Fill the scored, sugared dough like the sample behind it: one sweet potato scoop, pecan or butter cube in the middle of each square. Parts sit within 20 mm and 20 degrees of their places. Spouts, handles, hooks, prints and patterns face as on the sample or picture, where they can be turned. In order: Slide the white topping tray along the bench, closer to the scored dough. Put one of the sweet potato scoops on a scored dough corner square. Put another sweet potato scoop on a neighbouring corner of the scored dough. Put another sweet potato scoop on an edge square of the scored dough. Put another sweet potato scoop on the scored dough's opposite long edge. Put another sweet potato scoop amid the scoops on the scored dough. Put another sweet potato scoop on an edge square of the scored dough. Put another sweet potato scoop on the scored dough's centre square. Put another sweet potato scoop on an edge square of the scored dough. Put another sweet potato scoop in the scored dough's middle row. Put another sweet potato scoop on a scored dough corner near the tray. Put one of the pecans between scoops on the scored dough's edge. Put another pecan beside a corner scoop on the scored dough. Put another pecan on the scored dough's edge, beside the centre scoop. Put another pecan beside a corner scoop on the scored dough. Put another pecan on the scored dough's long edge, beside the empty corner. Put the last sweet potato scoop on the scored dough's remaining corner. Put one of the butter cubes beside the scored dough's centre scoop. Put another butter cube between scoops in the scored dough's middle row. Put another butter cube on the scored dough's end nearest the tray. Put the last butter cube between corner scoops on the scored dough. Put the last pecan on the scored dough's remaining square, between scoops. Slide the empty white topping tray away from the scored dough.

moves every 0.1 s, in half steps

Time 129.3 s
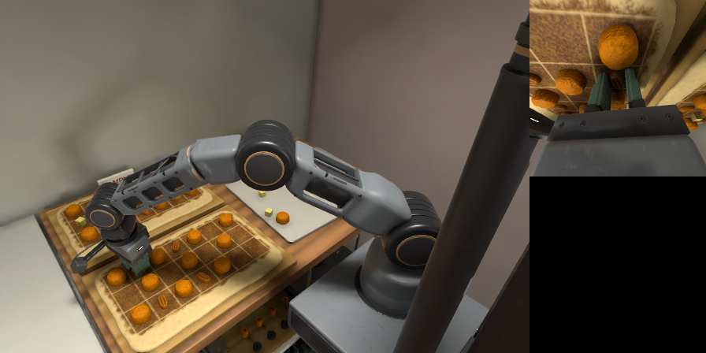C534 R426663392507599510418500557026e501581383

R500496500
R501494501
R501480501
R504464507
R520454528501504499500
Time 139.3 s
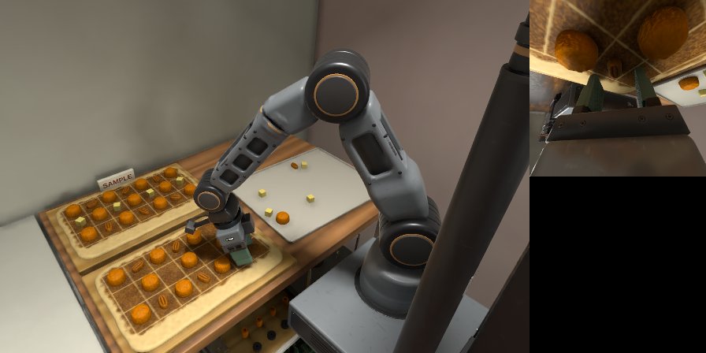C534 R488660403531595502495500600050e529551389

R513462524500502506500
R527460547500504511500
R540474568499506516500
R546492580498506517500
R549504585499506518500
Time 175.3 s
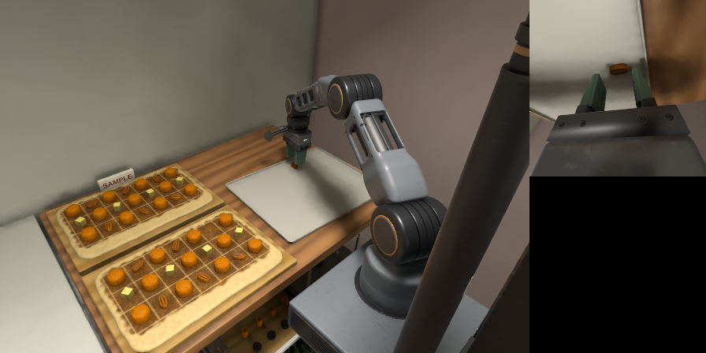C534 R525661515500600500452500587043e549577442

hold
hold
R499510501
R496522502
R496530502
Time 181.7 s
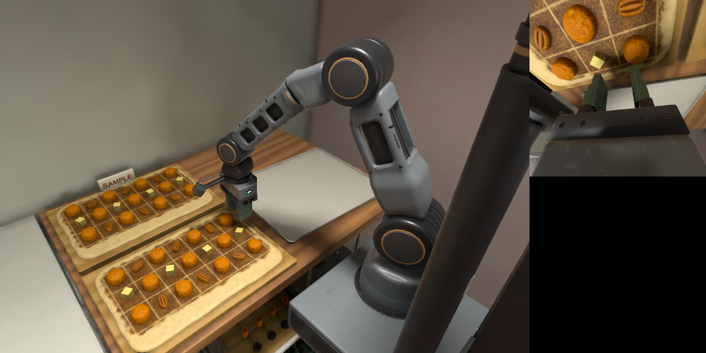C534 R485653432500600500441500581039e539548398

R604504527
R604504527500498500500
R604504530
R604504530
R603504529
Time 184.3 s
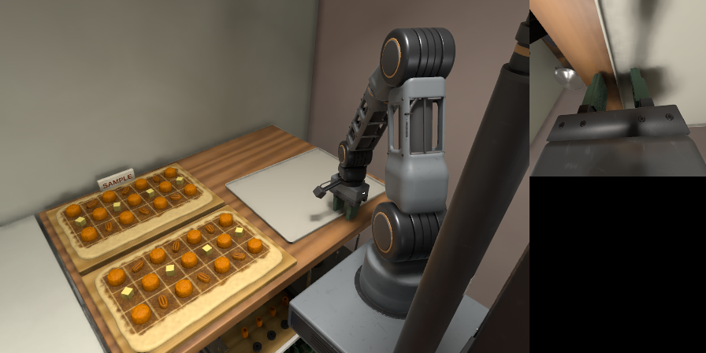C534 R557668452500600500439500579039e565546410

hold
R500500500
hold
R500500500500500500461
R500500500
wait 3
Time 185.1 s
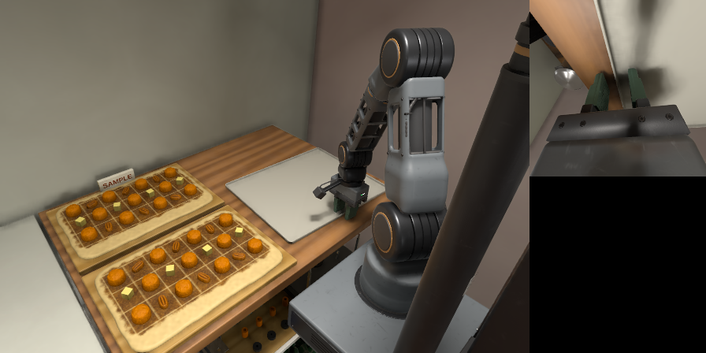C534 R557669452500600500439500579028e565546410

hold
hold
hold
hold
hold
R499500501
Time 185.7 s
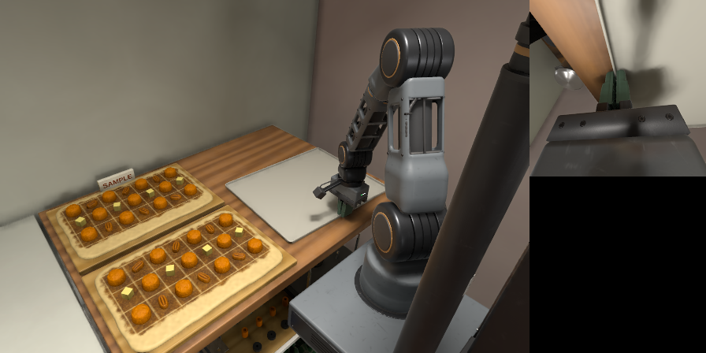C534 R557669452500600500439500579003e565546410

R492500509
R483500517
R474500530
R467500538
R459500546
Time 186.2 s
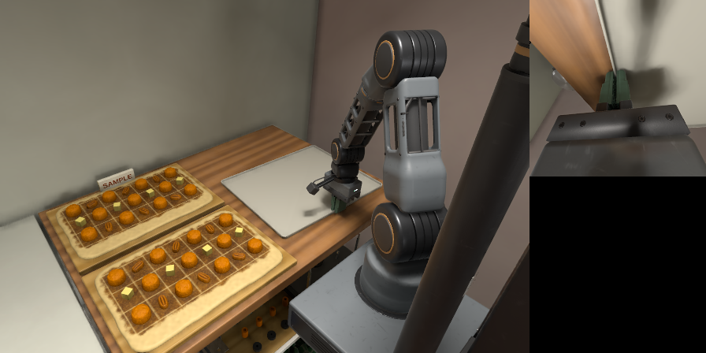C534 R552669458500600500439500579003e562548413

R453500552
R449502559
R448502561
R446502559
R446502559
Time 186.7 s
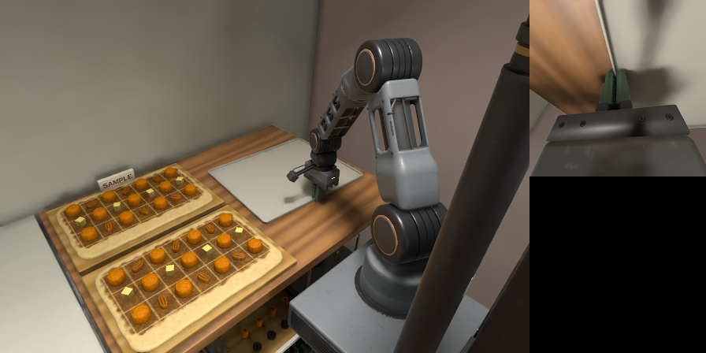C534 R539669473500600500439500579003e556554422

R448502558
R450502555
R457502548
R464502540501500499500
R471502530
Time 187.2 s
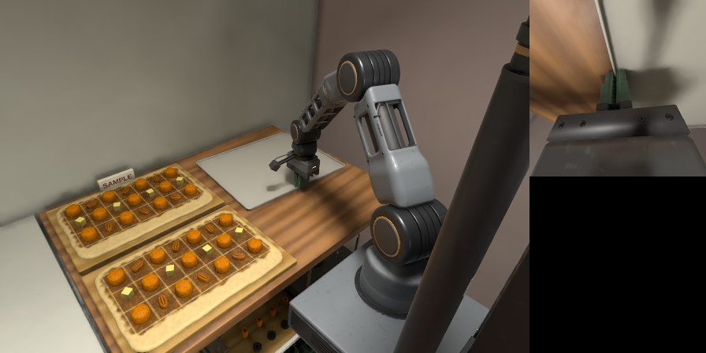C534 R527669486500600500439500579003e550561429

R478502523
R488502513
hold
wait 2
R501500499500500500537
hold
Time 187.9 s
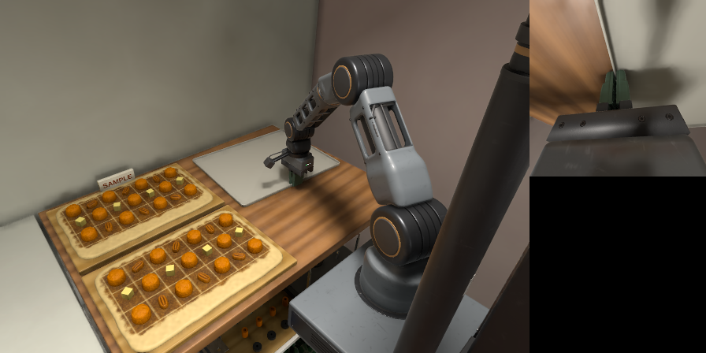C534 R524669489500600500439500579003e548563431

hold
hold
R501498501
hold
R500498500
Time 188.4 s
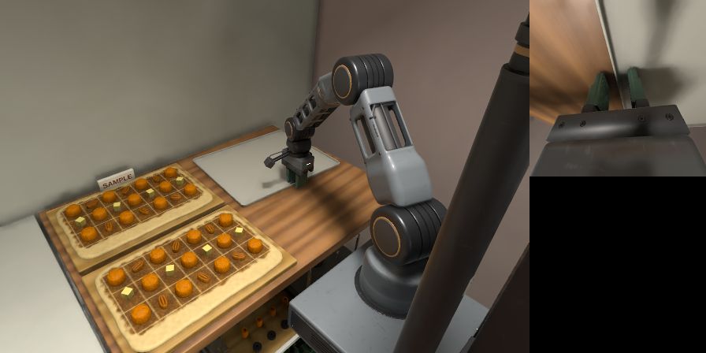C534 R524668489500600500439500579036e548563431

R500496500
R500486500
R500472500
R500454497
R503438494
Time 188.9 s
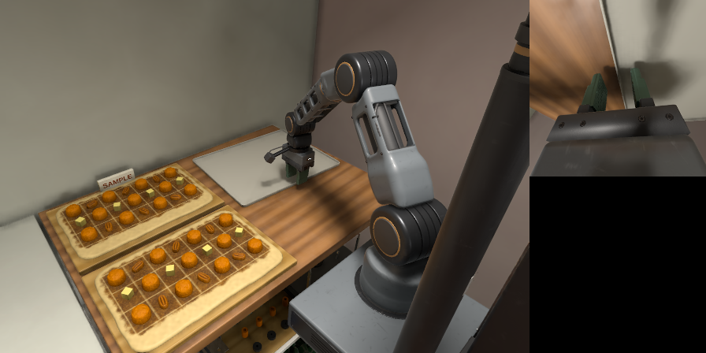C534 R524662489500600500439500579040e549560428

R507426484
R509422476
R512432470
R512448470
R511464477
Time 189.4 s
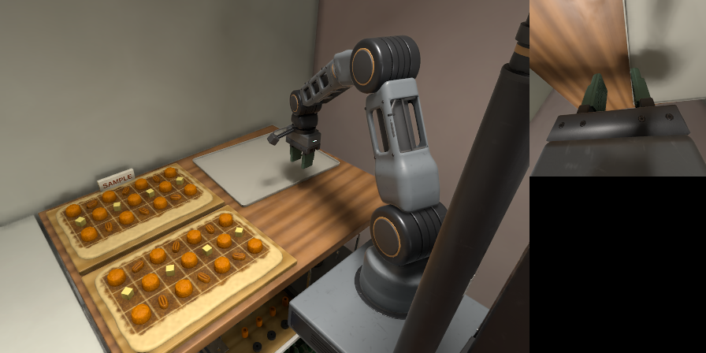C534 R527644483500600501439500579040e554551416

R508476483
R504488490
hold
hold
hold
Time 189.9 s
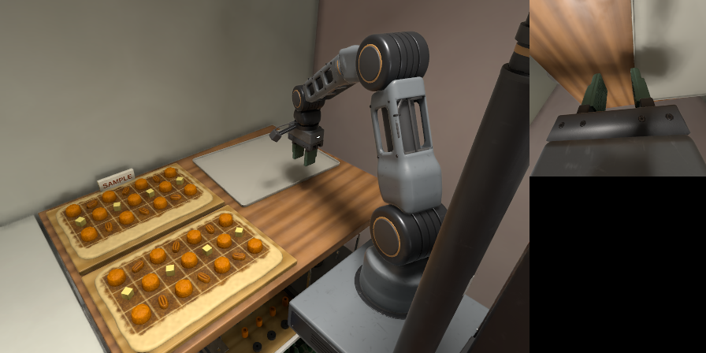C534 R528641480500600500439500579040e556549413

hold
hold
hold
hold
hold
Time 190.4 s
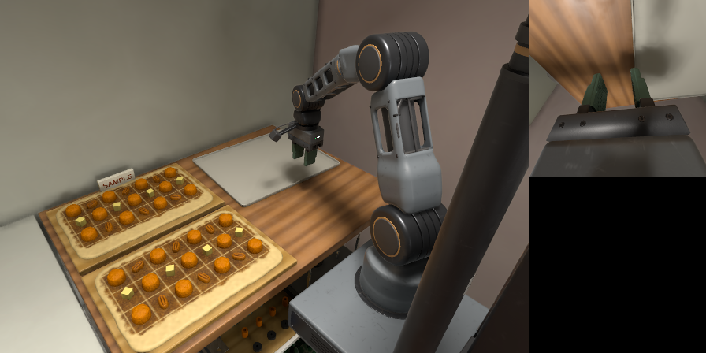C534 R528641480500600500439500579040e556549413

done
